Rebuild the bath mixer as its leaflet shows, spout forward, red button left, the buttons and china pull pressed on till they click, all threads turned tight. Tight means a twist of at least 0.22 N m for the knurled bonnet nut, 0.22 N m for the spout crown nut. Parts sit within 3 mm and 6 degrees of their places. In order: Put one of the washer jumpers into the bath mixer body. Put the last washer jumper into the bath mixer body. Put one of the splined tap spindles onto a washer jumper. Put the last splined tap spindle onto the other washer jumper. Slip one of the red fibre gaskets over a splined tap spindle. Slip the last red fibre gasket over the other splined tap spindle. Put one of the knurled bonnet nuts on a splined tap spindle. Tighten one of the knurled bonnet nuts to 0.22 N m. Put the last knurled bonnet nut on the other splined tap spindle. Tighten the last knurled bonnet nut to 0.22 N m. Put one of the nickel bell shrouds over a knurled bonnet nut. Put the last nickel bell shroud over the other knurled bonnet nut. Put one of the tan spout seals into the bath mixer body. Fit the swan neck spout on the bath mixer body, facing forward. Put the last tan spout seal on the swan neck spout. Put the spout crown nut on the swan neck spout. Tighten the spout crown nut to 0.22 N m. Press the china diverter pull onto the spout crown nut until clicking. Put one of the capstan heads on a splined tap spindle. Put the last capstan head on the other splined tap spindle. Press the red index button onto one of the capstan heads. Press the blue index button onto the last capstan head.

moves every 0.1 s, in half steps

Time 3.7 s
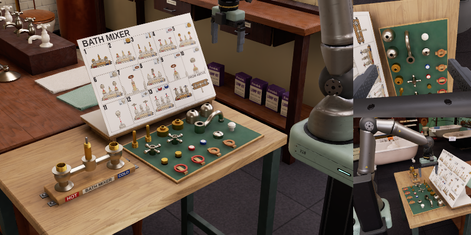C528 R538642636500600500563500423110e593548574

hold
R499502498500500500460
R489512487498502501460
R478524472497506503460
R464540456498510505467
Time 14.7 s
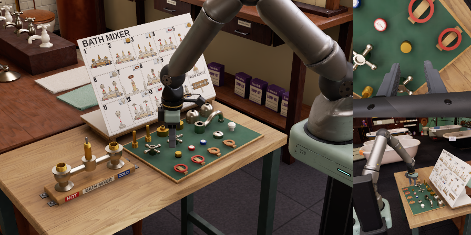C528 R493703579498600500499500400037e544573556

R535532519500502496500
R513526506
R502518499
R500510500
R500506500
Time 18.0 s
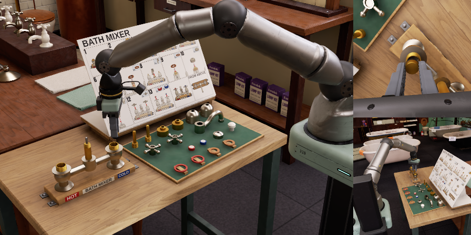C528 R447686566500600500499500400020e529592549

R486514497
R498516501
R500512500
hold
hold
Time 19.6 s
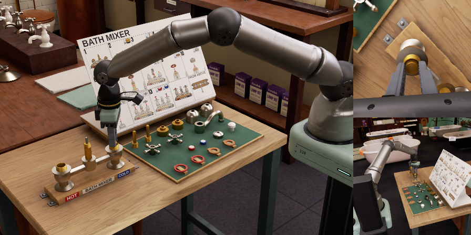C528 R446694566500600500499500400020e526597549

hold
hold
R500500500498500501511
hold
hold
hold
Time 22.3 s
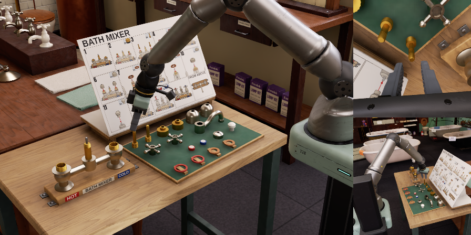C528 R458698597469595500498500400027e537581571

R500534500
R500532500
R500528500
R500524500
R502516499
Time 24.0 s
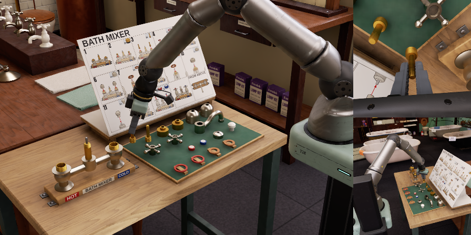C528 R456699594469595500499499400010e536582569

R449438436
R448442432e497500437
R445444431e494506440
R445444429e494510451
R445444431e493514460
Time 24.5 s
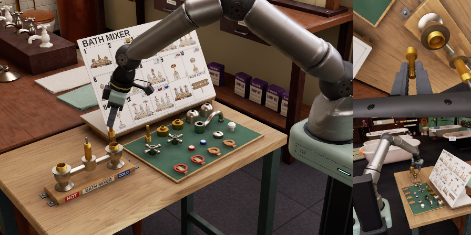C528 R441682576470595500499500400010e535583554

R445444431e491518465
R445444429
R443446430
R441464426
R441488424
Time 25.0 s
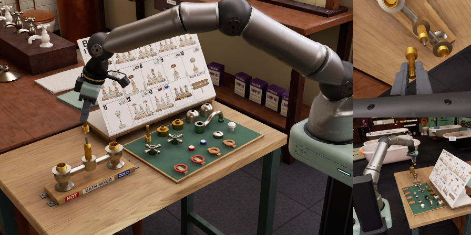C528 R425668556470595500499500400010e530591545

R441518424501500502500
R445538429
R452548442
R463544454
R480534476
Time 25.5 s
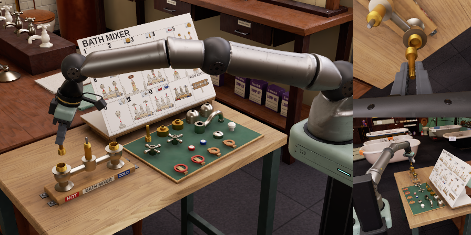C528 R411677538470595501499500400010e519617542

R493524492
R500514500
R500510500
hold
hold
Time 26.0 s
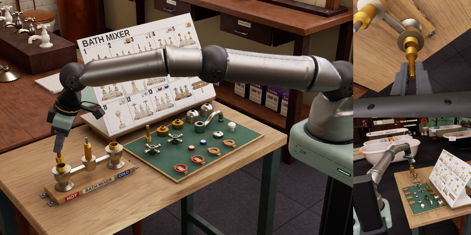C528 R410681537469595500499500400010e519620542

hold
R500502500
R501508502
R501510502
R500510500
R500510500
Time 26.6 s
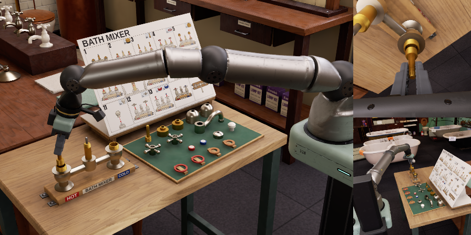C528 R410684537469595500499500400010e519621542

R500512500
R500510500
R502510499
R500512500
R500510500
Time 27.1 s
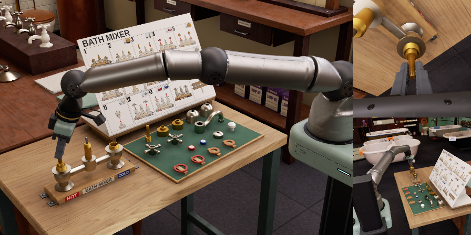C528 R410687537469595500499500400010e518621542

R501506502
R500500500
hold
hold
R500500500500500500511
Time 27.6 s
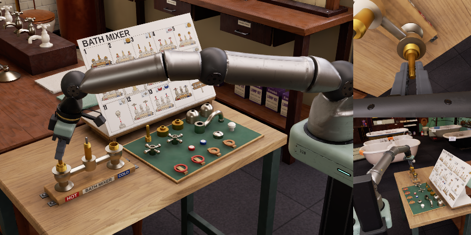C528 R410687537469595500499500400012e518622542

hold
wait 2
R500498500
R500482500
R503460503
R515442516499502498500
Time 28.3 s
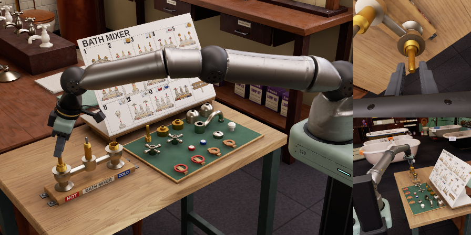C528 R411683538469595500499500400021e519619542

R527436532500502496506
R545454555499502492500
R560480573500502489500
R566498582500502489500
R567504579500502489500
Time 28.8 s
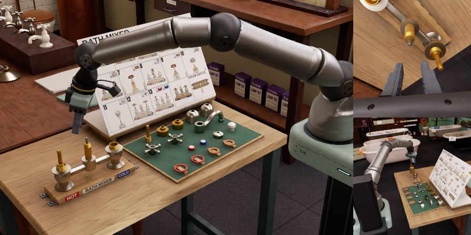C528 R424674554476597500497500400027e526598545

R567512579500504489500
R565520580500504489500e519464521
R564528578500502489500
R564530576500502489500
R565528578500504489500
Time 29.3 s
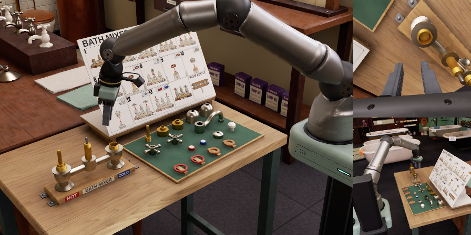C528 R443680575485599501494500400027e532587552

R564530576500504489500
R564530576500502489500
R564530576500502489500
R564528576500504489500
R560528573500504489500
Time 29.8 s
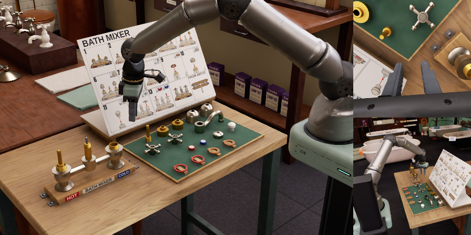C528 R461688597495600500491500400027e534584562

R552530563499502492500
R540532547500500494500
R520528524500500496500
R507522508
R500514500
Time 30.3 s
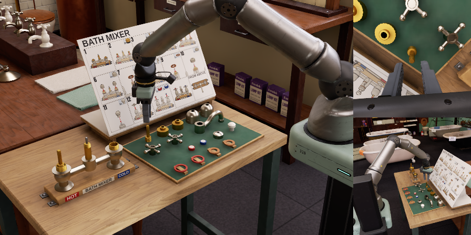C528 R470696607500600500490500400027e533586568

R500510500
hold
hold
hold
R500514500
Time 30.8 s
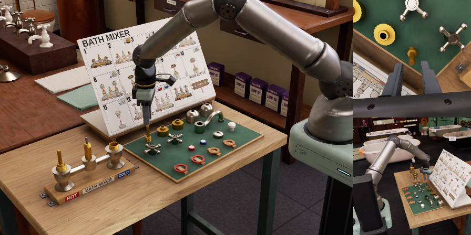C528 R470697607500600500490500400027e533586568

R498528501
R498534501
R500532500
R502530499
R500524500
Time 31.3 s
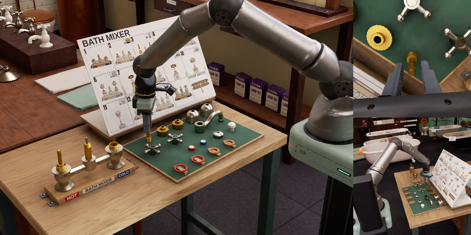C528 R470706607500600500490500400027e530591569

R500514500
hold
hold
R500500500500500500473
hold
hold
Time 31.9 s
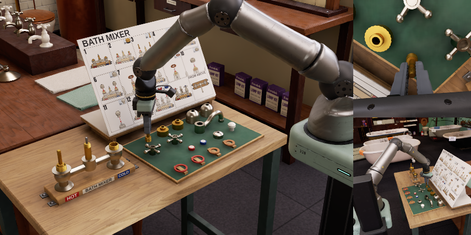C528 R470707607500600500490500400010e529592570

hold
hold
hold
R499480496
R494460490
R480450465
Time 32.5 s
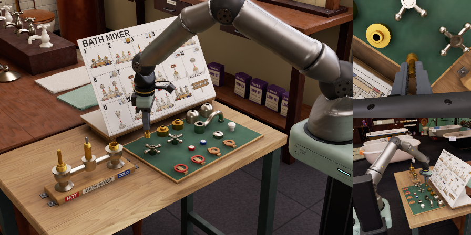C528 R469701605500600500490500400010e531589569

R466448440e505486457
R458448426e502492450
R454452421
R454454421
R454456421
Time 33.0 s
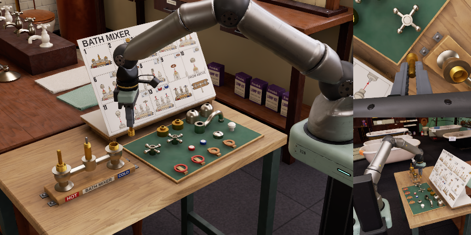C528 R456688584500600500490500400010e531587557

R454456419
R456458420
R463468431498500501500
R468482446
R482500470
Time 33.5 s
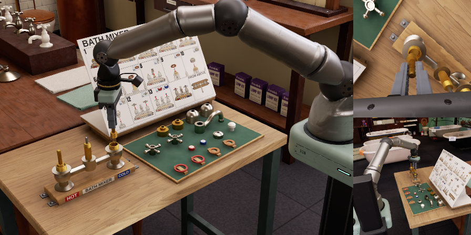C528 R446679566500600500490500400010e530591549

R495514491
R500516500
R500510500
R500504500
hold
hold
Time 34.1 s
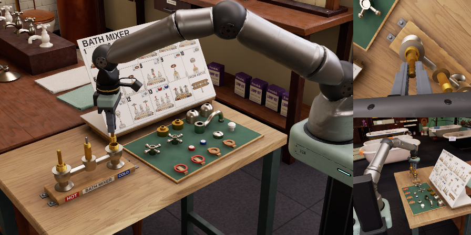C528 R446682566500600500490500400010e529593549

hold
R500502500
R500506500
R503510501
R503512501
R500512500
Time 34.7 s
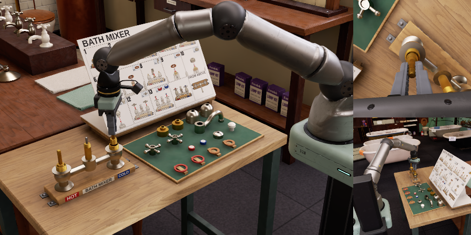C528 R446685566500600500490500400010e528593549

R500510500
R500510500
R500510500
R500512500
R500510500
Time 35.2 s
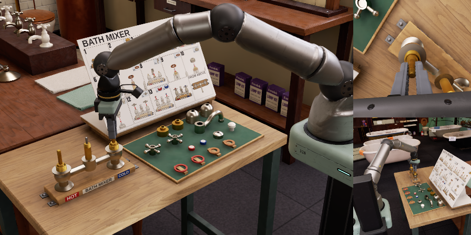C528 R446688566500600500490500400010e528595549

hold
hold
R500502500500500500511
hold
hold
hold
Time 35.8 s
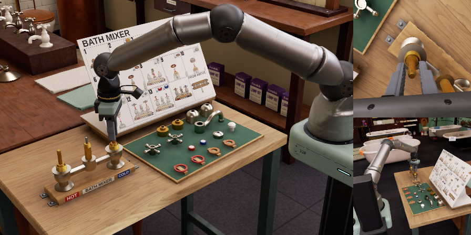C528 R446688566500600500490500400021e527595549

R500496500
R500480500
R502462499
R521454498501502504500
R545462495502502510537
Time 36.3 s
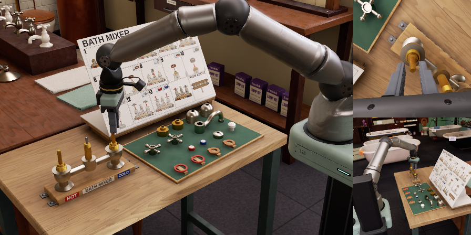C528 R449680566498600500489500401021e531590548

R568496493501504514500
R580532495501504514500
R583548494502504516500
R586548490502504516500
R589548491504504516500
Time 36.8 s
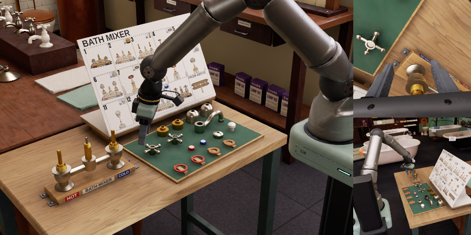C528 R472690563482598502486500401058e546572545

R587550492502504516500
R587550492502504516500
R583548494504506516500
R569546495503504514500
R552542497502502510500
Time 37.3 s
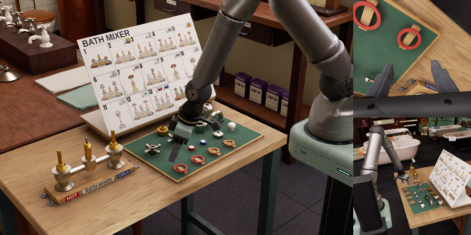C528 R493703561468594506482500402058e551566550

R530534499
R510524498
R499516498
R498510501
hold
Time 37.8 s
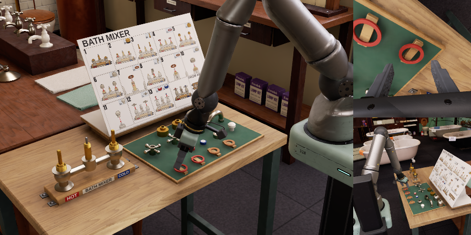C528 R496708561467594506482500402058e548569555

R500502500
hold
hold
R502510499
R502520499
R500524500
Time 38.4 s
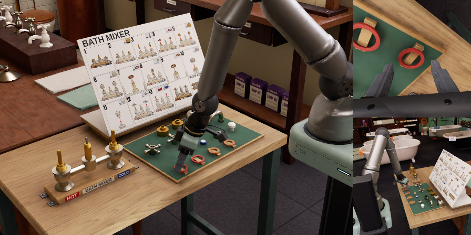C528 R496712561467594506482500402058e546571556

R500520500
R500512500
hold
hold
R500500500501500502460
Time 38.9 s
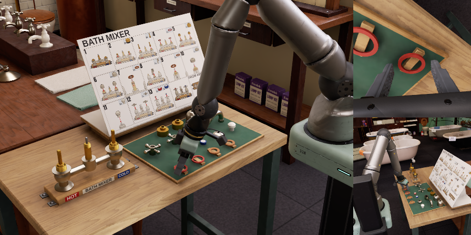C528 R496714561467594506482500402058e544573558

R500500500501500502460
R502500499500500500460
R502500499499500498490
R500500500500500500490
R498500501500500500490
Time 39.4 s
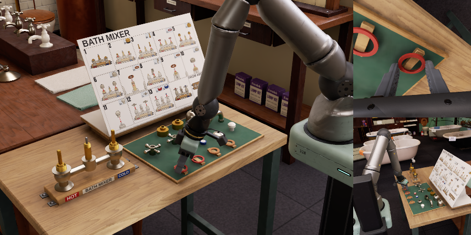C528 R496714561466594507482500402040e544573558

R500500500
hold
hold
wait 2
R496482500
R489462498
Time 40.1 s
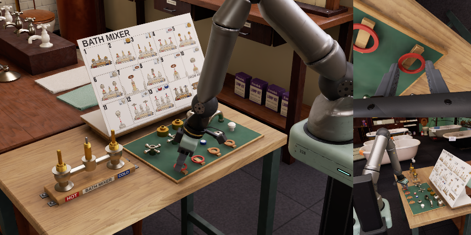C528 R495711561467594506482500402040e545572557

R464450490
R437448481
R420450477
R413452476
R411454476
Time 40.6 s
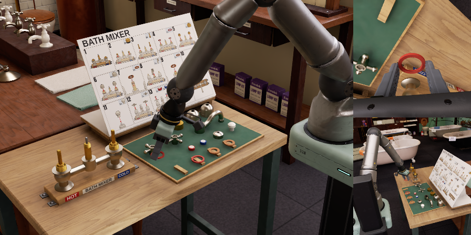C528 R476697555467594506482500402040e549570541

R413456476e492522452
R413456476e488526458
R413454476e483528468
R413454476
R413456476
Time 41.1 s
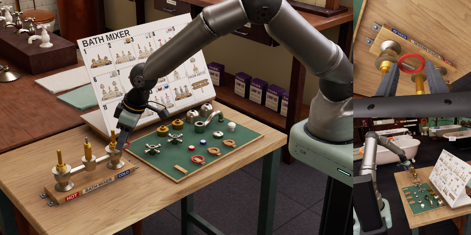C528 R451684549467594506481500402040e545577531

R413458476
R412456478
R411460476
R409466475
R404482475
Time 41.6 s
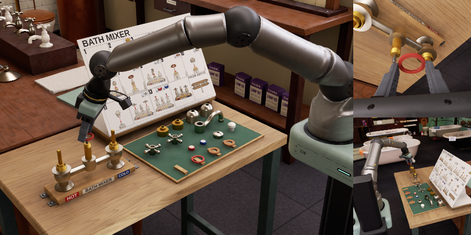C528 R426673542467594507481501402040e534591530

R406502474
R418530476
R434550480
R459560488
R483562496
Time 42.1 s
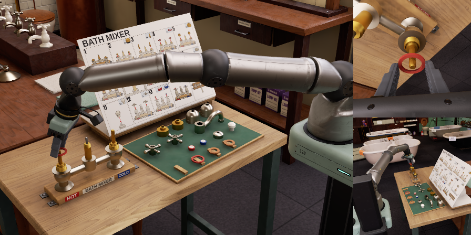C528 R409685538467594507481501402040e519622538

R497546497
R499530498
R500516500
R500510500
hold
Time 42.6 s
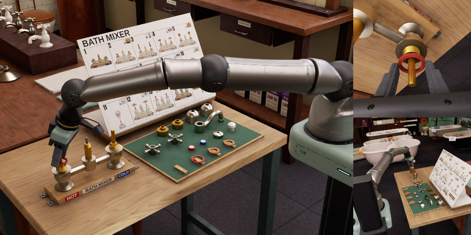C528 R409691538467594506481500402040e519625538

R500502500
hold
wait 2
R500504500
R500508500
R500512500
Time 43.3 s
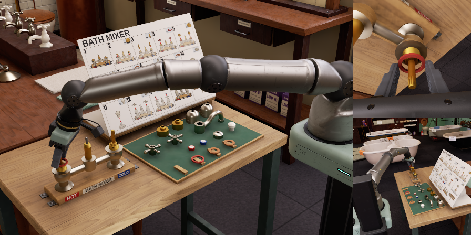C528 R409692538467594506481500402040e518626538

R500512500
R501512502
R503512501
R502510499
R499510498
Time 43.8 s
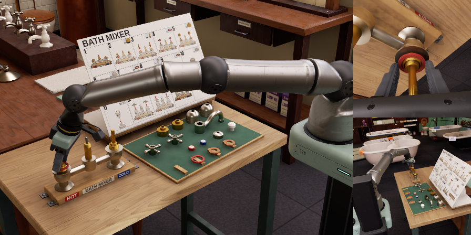C528 R410695538467594506481500402040e518626538

R498510501
hold
R500500500
hold
hold
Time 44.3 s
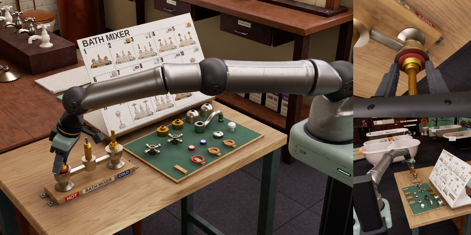C528 R409697538467594506481500402040e518627538

R500500500500500500512
hold
hold
hold
R500494500
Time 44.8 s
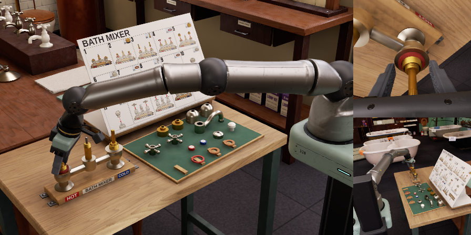C528 R409697538467594506481500402052e518627538

R500476500
R500452500
R503426501
R512416504500500500506
R540434515499502496500
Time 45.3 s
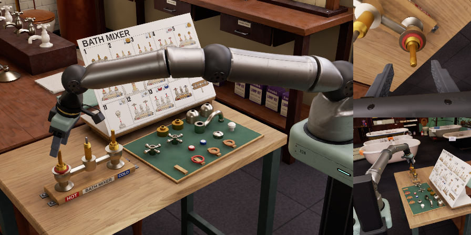C528 R412680538467594506481500402058e520618537

R565458524500502494500e543396468
R582480530499502492500e550400470
R595500534498502490500
R598516537498502490500
R597526535498504490500
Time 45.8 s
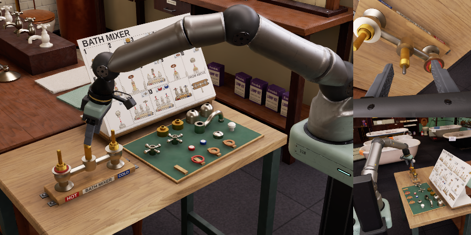C528 R436678547474596505479499402058e534591532

R597532533498504490500
R595534534500502489500
R595534534499502487500
R594534532498502488500
R593532535498502490500
